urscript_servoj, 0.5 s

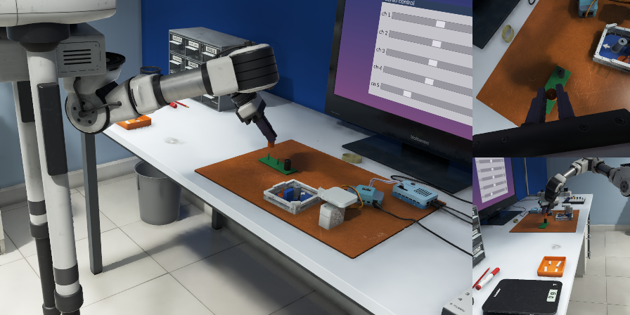R joints 43 109 -97 123 -111 92 120, 731 37 844, 47 -38 -79, -63 -78 0, 18. Torso joints 520. Base. Camera -44 -1137 1384, 45 80 -40, 88 -47 5
servoj([0.7555, 1.9053, -1.6961, 2.1481, -1.9295, 1.6038, 2.0913])
rq_move(214)
set_torso([0.520])
set_base([0.000, 0.000, 0.0000])

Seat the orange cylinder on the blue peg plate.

servoj([1.2106, 1.8644, -1.6141, 2.3648, -2.0542, 1.1233, 1.3725])
rq_move(255)
set_base([0.000, 0.000, 0.0001])
